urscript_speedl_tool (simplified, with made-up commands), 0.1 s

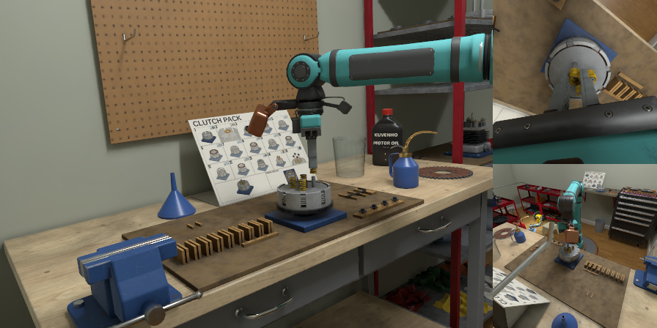R 151 202 1012, 0 100 0, -16 0 -99, 17. Camera 361, -1 19 98, 100 8 0

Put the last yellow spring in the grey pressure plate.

speedl(in_tool([-0.007, -0.007, 0.020, 0.00, 0.00, 0.00]), a=5)
rq_move(255)
